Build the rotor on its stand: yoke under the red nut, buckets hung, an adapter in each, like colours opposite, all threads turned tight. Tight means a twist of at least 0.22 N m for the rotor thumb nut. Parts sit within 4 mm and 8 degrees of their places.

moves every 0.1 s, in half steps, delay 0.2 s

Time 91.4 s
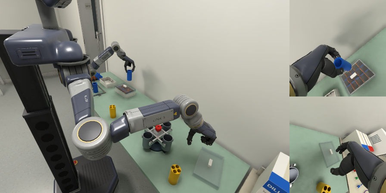C531 R564615355500600500599500514064t515507624i524586626m506586625r490540566l479539559e468572317 L472606539500600500413500450036t515480624i524429626m506428625r490457556l478458551e387604526

L564494416500514500500
L566494419500514500500
L566492419499516497500e563476494
L564494418499516497500e563474490
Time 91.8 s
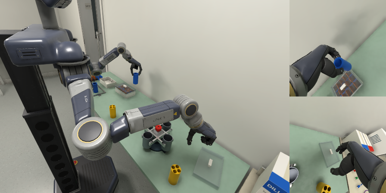C531 R564615355500600500599500514064t515507624i524586626m506586625r490540566l479539559e468572316 L487605520499600500408500460036t515480624i524429626m506428625r490457556l478458551e401601525

L563494420500514500500e565474482
L564494418500514500500e567474476
L564494418499516497500e565474471
L560494421499514497500e561474470
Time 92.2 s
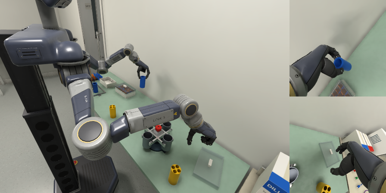C531 R564615355500600500599500514064t515507624i524586626m506586625r490540566l479539559e467572316 L503604502499600500404499471036t515480624i524429626m506428625r490457556l478458551e415596523

L556492428501512498500
L545494441501512498500
L533496458498508499500
R497498501500498500500 L518496477498504499500
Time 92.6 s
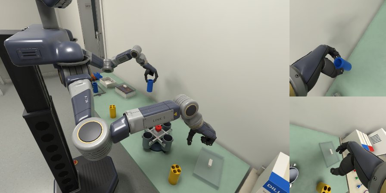C531 R564615355500600500599500514064t515507624i524586626m506586625r490540566l479539559e467572316 L516603485500600501402500482036t515480624i524429626m506428625r490457556l478458551e429590516

hold
hold
hold
hold
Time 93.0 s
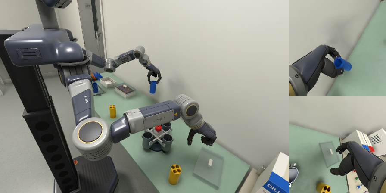C531 R564615355500600500599500515064t515507624i524586626m506586625r490540566l479539559e468572317 L520603480500600500401500485036t515480624i524429626m506428625r490457556l478458551e434587512

R496498501
L495500503
hold
R495496503
hold
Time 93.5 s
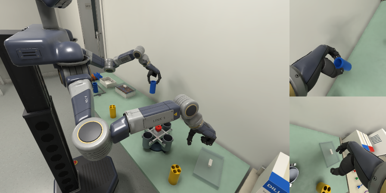C531 R564615355500600500599500515064t515507624i524586626m506586625r490540566l479539559e467572316 L520603481500600500401500485036t515480624i524429626m506428625r490457556l478458551e433588512

R497498501
hold
Lt501477494i499512497m500511497 B498495500
B494486500
B489477500
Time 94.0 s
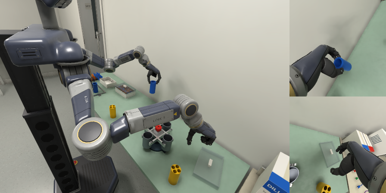C531 R564615355500600500599500515064t515507624i524586626m506586625r490540566l479539559e467572316 L520603481500600500401500485036t515480624i524429626m506428625r490457556l478458551e433588513

B485468500
B481460500
B478453501
Lt502478495 B476449501
